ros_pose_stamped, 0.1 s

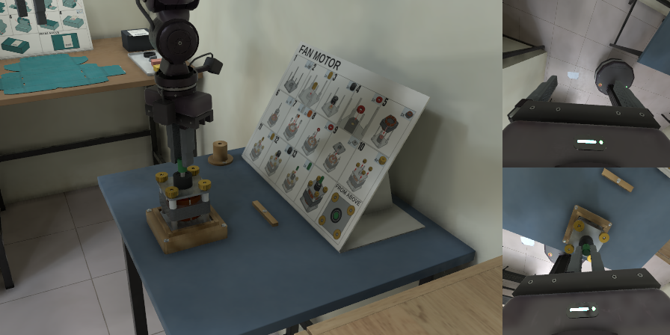R 417 -160 150, 0 0 -100, 25 -97 0, 15. L 401 425 309, 0 0 -100, 0 -100 0, 110. Base. Camera -24 -851 546, 58 67 -46, 76 -66 0
right_pose: {position: {x: 0.4167, y: -0.1600, z: 0.1499}, orientation: {x: -0.992, y: -0.126, z: -0.002, w: 0.001}}
right_gripper: {position: 0.0152}
left_pose: {position: {x: 0.4014, y: 0.4246, z: 0.3090}, orientation: {x: 1.000, y: 0.000, z: -0.001, w: 0.001}}
left_gripper: {position: 0.1100}
base: {forward: 0.0000, left: 0.0000, turn_left: 0.000}

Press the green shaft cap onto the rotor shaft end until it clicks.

right_pose: {position: {x: 0.4164, y: -0.1592, z: 0.1514}, orientation: {x: -0.992, y: -0.126, z: -0.002, w: 0.001}}
right_gripper: {position: 0.0000}
left_pose: {position: {x: 0.4015, y: 0.4247, z: 0.3089}, orientation: {x: 1.000, y: 0.000, z: 0.000, w: 0.002}}
